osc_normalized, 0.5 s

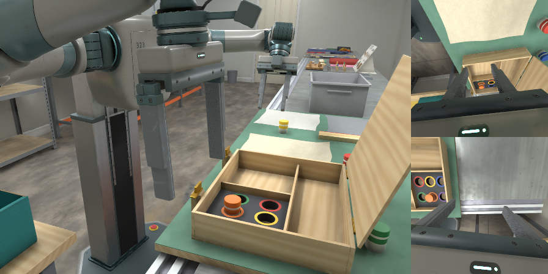R 601 -497 257, 9 0 -100, 0 -100 0, 128. L 509 133 194, 9 -50 -86, 98 18 0, 62. Base. Camera 809 -829 447, -46 82 -35, 87 50 1

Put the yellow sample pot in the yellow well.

[0.000, 0.002, 0.001, 0.000, 0.000, 0.000, -1.00, -0.081, 0.683, -0.061, 0.000, 0.000, 0.000, 0.03, 0.000, 0.000, 0.000]
